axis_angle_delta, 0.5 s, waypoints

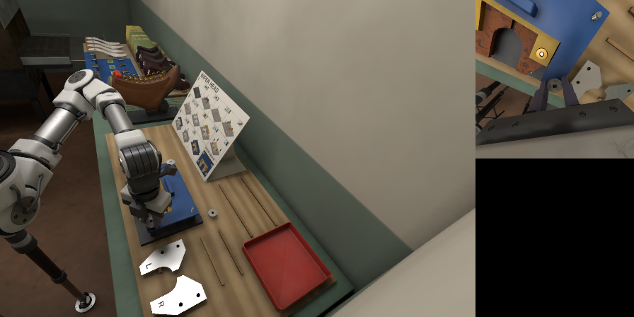R 528 -62 92, 0 0 -100, 75 -67 0, 27. Base. Camera 533 -443 649, 39 65 -65, 91 -40 15

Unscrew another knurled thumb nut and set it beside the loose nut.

position: 0.0 0.0 0.2; rotation: -0.01 0.00 1.00 28.5; gripper: 0.0
base: 0.0 0.0 0.0
